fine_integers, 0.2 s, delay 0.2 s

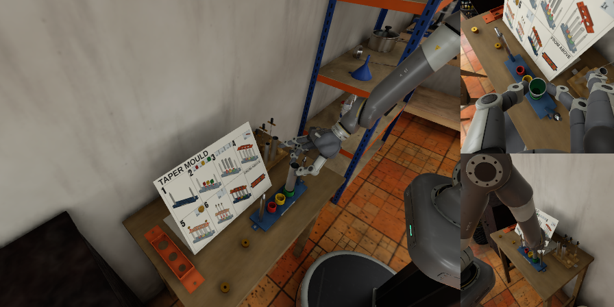R 483 -93 176, 54 34 -77, 53 -85 0, 28, tips 0 -26 175, 30 100 174, 0 25 178, -30 100 175. Base. Camera 449 552 822, 30 -65 -69, -91 -41 -1
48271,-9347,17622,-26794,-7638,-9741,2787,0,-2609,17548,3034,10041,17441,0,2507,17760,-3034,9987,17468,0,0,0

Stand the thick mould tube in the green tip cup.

48181,-9514,17240,-26800,-7637,-9739,1296,0,-1470,17247,3034,10008,17459,0,812,17168,-3034,9970,17477,2,-1,0
